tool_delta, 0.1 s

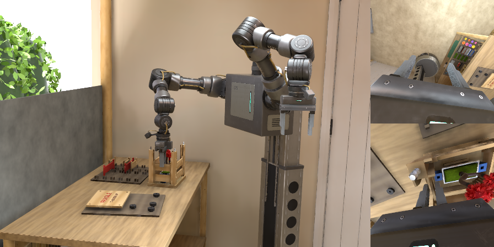R -100 505 2002, 0 100 0, 24 0 97, 16. L 380 236 1418, 1 100 0, -100 1 7, 80. Base. Camera 618, 0 15 99, 100 -2 0

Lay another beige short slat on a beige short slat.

R500500465500500500500 L500500500500500500500
